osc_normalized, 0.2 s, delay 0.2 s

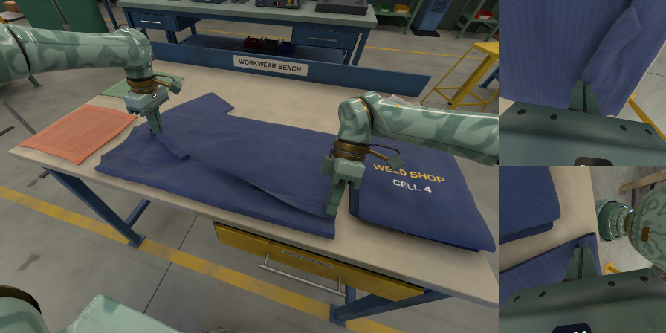R 461 -76 864, -55 -1 -84, -84 -1 55, 5. L 552 444 892, -10 2 -99, -99 -2 10, 3. Base. Head 19 49. Camera 184 25 1270, 62 21 -75, 32 -95 0

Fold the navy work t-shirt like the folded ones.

[0.015, 0.000, -0.033, -0.009, 0.030, 0.000, 0.88, 0.055, 0.003, -0.104, 0.002, 0.030, 0.000, 0.95, 0.000, 0.000, 0.000, 0.000, 0.000]
